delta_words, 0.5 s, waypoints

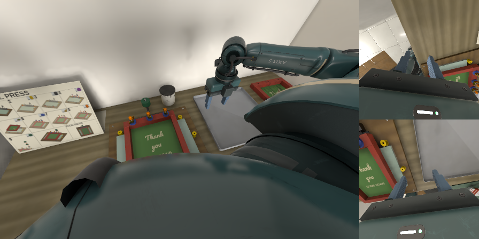R 153 364 359, 0 100 1, 95 -1 32, 67. L -449 329 -7, 0 100 -1, 24 1 97, 45. Base. Head -31 53. Camera 1366, 0 80 60, 100 0 0

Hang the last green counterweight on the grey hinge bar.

done
